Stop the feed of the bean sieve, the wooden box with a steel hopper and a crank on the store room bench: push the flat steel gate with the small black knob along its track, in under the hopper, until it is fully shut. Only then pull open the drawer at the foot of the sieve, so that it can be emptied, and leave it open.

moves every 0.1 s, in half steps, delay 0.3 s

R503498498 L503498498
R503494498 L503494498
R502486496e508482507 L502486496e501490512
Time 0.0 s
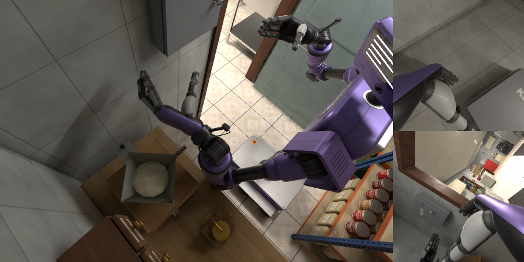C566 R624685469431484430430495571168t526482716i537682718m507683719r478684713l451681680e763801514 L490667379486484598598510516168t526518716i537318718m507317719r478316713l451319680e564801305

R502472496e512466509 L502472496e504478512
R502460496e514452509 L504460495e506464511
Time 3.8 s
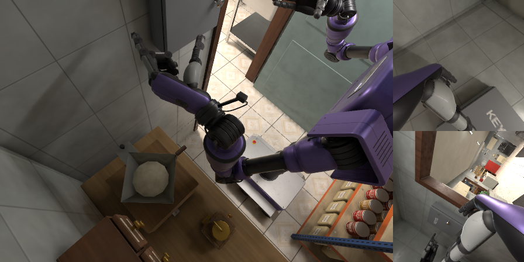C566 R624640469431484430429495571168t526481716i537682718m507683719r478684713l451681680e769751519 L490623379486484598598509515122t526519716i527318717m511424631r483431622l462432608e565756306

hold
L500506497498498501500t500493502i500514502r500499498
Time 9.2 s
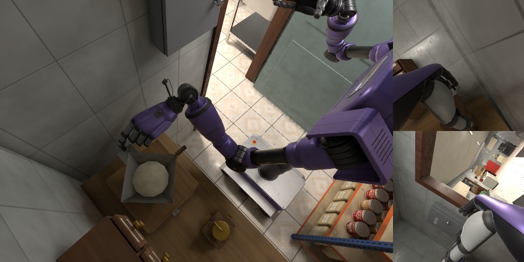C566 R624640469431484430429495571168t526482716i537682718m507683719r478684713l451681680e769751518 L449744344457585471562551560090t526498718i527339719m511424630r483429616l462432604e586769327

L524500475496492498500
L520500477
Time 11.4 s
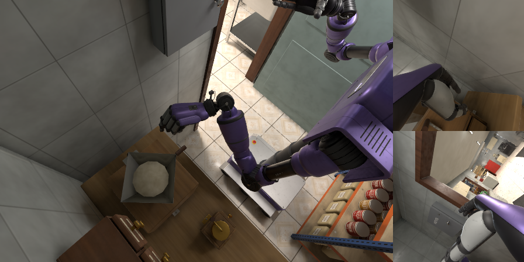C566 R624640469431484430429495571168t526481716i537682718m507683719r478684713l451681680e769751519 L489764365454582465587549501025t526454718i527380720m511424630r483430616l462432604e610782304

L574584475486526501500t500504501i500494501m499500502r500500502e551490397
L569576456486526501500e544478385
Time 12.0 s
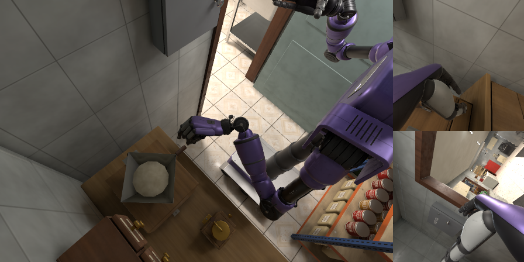C566 R624640469431484430429495571168t526481716i537682718m507683719r478684713l451681680e769751519 L511789360442574466581548466020t526451717i528385719m510424630r483429616l463432604e632782268

L516508398487512502500e500432400
L506500408488508501500i500499500m499500500e493442423
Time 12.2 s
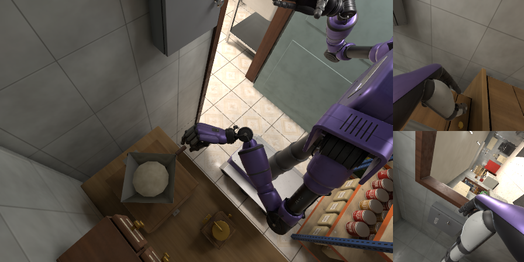C566 R624640469431484430429495571168t526481716i537682718m507683719r478684713l451681680e769751519 L516793352438571466577547457021t526452717i528385719m510423630r483429616l463432604e637776252

L502496429491504502500i500499500e488462454
L498494457m498500500e483490490
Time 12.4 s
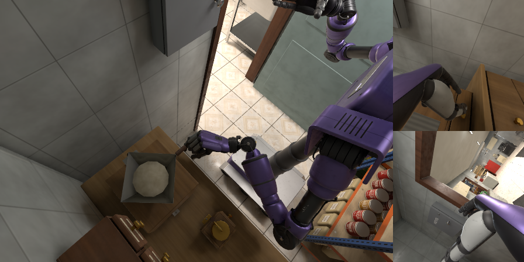C566 R624640469431484430429495571168t526481716i537682718m507683719r478684713l451681680e769751518 L518794342434568467573546450022t526452717i528385719m510423630r483429616l463432604e639767236

L500496483496496501500i501499500
L501500494496496501500m498501500
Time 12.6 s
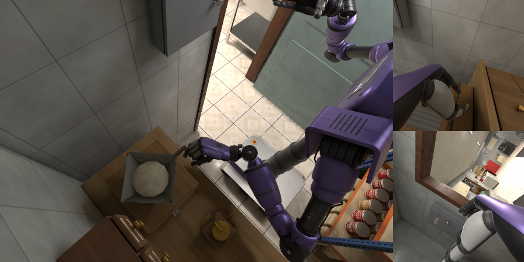C566 R624640469431484430429495571168t526481716i537682718m507683719r478684713l451681680e769751518 L518794332433566467571545445022t526452717i529385719m509423630r483429616l463432604e641757224

Li502499500m498501500
Li500499500
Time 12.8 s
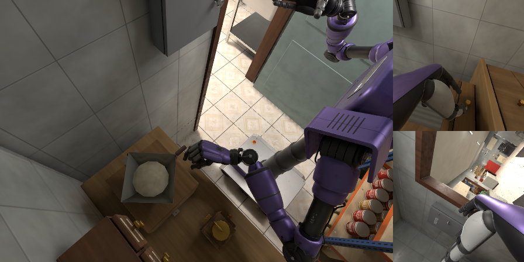C566 R624640469431484430429495571168t526481716i537682718m507683719r478684713l451681680e769751518 L518794329432566467570545444022t526452717i529385719m508423630r483429616l463432604e641753218

L494508492i500499500m498500500
L481522484500498500500
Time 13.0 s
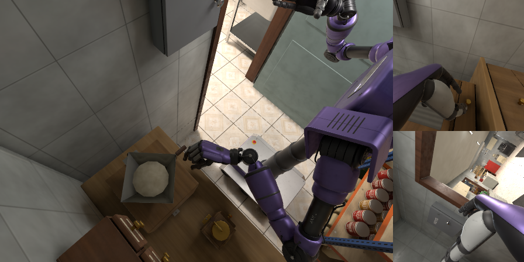C566 R624640470431484430429495571168t526481716i537682718m507683719r478684713l451681680e769751518 L518794329432565466570544444022t526452717i531385719m508424630r483429616l463432604e641753219

L469534478i500499500m498500500
L465538476i500499500
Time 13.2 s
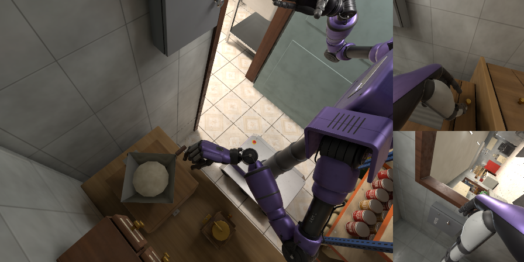C566 R624640469431484430429495571168t526481716i537682718m507683719r478684713l451681680e769751519 L518794329432565465571544445021t526452717i532385719m507424630r483429616l463432604e641754219

L469532478i501499500m498500500
L477524482500500500500m497500500e470512517
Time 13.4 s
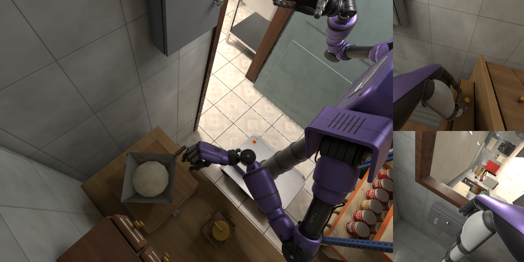C566 R624640470431484430430495571168t526481716i537682718m507683719r478684713l451681680e769751519 L515797327433565465571544445022t526452717i532385719m506424631r483429616l463432604e641754219

L489512488e472512516
L498504494i500499500e476512518
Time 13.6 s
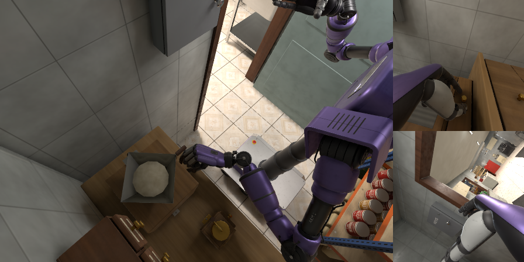C566 R624640469431485430430495571168t526481716i537682718m507683719r478684713l451681680e769751519 L511801324433565464571543445022t526452717i533385719m505424631r483429616l463432604e640754219

Li499498500m498500500e480514520
Lt500499500i498494500m499500500
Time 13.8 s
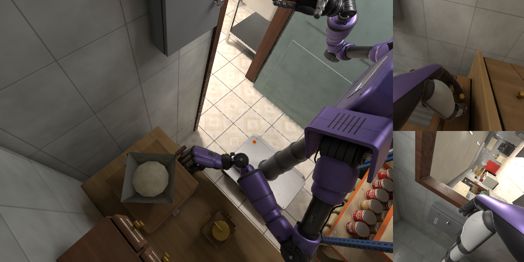C566 R624640469431484430430495571168t526481716i537682718m507683719r478684713l451681680e769751519 L509804323433565464572543445021t526452717i535385719m504424630r483429616l463432604e639753219

L500500497t500490500i499503500
Lt500489500
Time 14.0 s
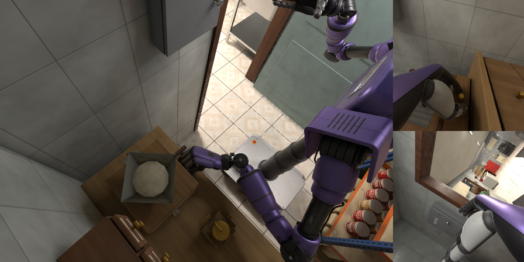C566 R624640469431484430429495571168t526481716i537682718m507683719r478684713l451681680e769751519 L509804323433565464571543445021t526452717i535385719m503424630r483429616l463432604e639753219

Lt500489500i499504500
Lt500497500i499505500
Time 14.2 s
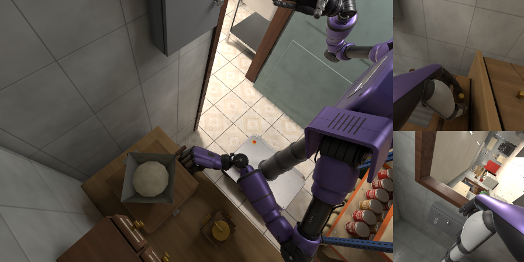C566 R624640469431484430429495571168t526481716i537682718m507683719r478684713l451681680e769751519 L509804323433565464571543445021t526451717i536383719m503424630r483429616l463432604e639753219

Lt500498500
Li497506500m501499501
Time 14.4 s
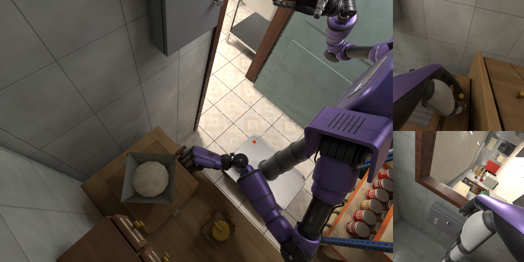C566 R624640469431484430429495571168t526481716i537682718m507683719r478684713l451681680e769751519 L509804323433565464571543445011t526443718i536385719m503425629r483429616l463432604e639753219

Li496507500m503499501
Li496508499m503499501
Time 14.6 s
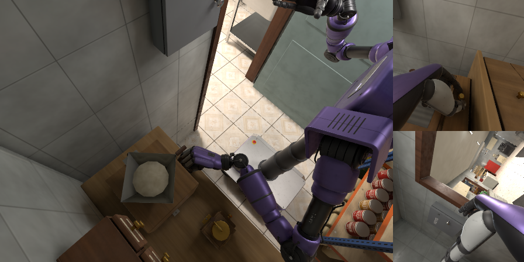C566 R624640469431484430429495571168t526481716i537682718m507683719r478684713l451681680e769751519 L509804323433565465571543445009t527440718i536385720m503425629r483429616l463432604e639753219

Li496510499m503499501
Lt500492498i497508497m502499499r500500499l500500499
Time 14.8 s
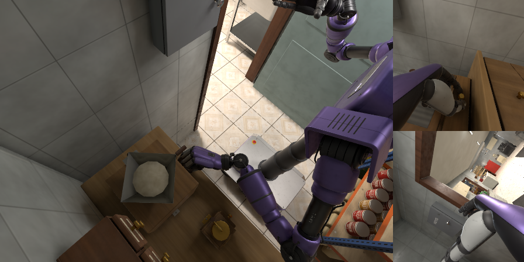C566 R624640470431484430429495571168t526481716i537682718m507683719r478684713l451681680e769751519 L509804323433565465571543445008t527440718i535386720m504425629r483429616l463432604e639753219

Lt502479493i500519493m502500495r500500495l500499496
Lt503468488i502530488m502501494l501499495
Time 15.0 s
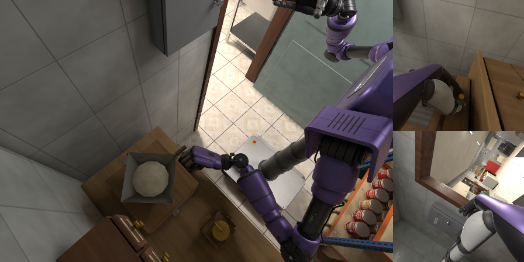C566 R624640470431484430429495571168t526481716i537682718m507683719r478684713l451681680e769751519 L509804323433565465571543445006t527440718i533391720m506425629r483429616l463432604e639753219

Lt503468488i503531488m501500494r500500495l502499496
Lm501500494r500499495l501499496
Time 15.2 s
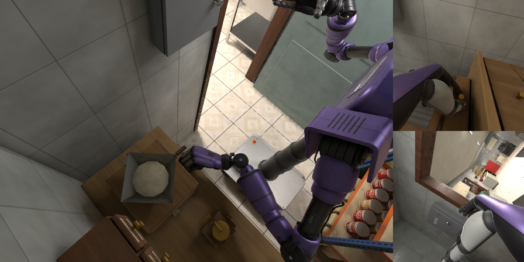C566 R624640470431484430429495571168t526481716i537682718m507683719r478684713l451681680e769751519 L509804324433565465571543445003t526438717i531392719m508424629r483429615l463432604e639753219

Li502531488m501500495r500499495l501499496
Lm501500495r500499495l500499496
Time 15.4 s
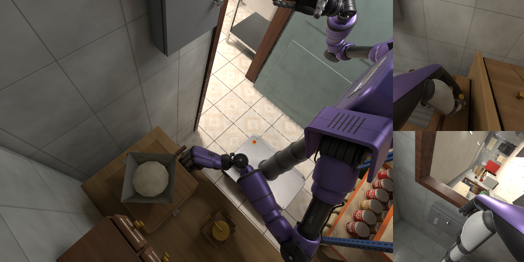C566 R624640469431484430429495571168t526481716i537682718m507683719r478684713l451681680e769751519 L509804323433565465571543445001t527436717i532393719m509425624r483430611l463431600e639753219

Lm501500495r499499495l500499496
L511498504i500531488m501500495r499499495l500499496
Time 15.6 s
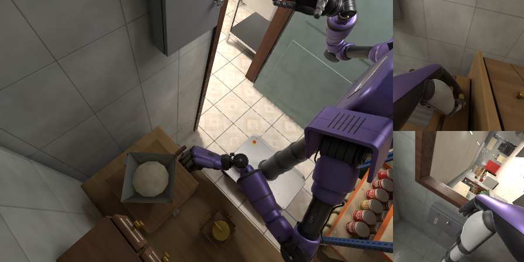C566 R624640469431484430429495571168t526481716i537682718m507683719r478684713l451681680e769751519 L509804323433565465571544445001t527436716i533393719m510424620r483429608l463430597e639753219

L526498518m501499495r499499495l500499496e489528533
L545498537e498540544
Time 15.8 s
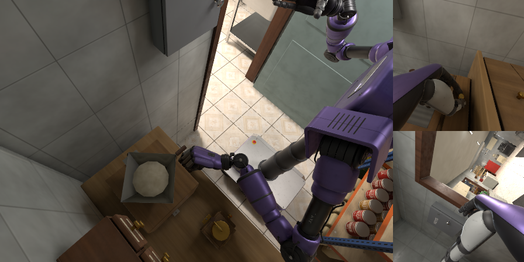C566 R624640470431484430429495571168t526481716i537682718m507683719r478684713l451681680e769751519 L509804323433565465571544445001t527436716i533393719m510424617r483429605l463429594e639753219

L563496551m500498497r500498498l500499498e506548555
L573494561e513554565
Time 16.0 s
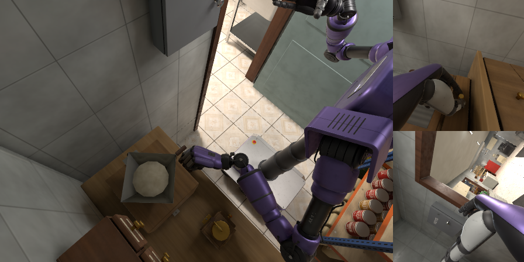C566 R624640469431484430429495571168t526481716i537682718m507683719r478684713l451681680e769751519 L510804324433565465571543445001t525436716i530393719m511424614r482428601l462428592e639754220

L575494564m500498499r500497499e519556568
L577494563502500499500e520554570
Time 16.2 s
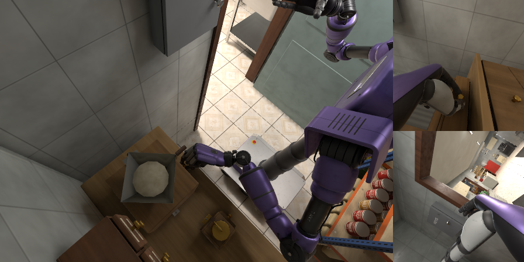C566 R624640469431484430429495571168t526481716i537682718m507683719r478684713l451681680e769751519 L514805329433565465571543445001t524436716i528393719m512423611r482428599l462428590e641756222

L577494563503500498500e520550570
L575494561e521548572
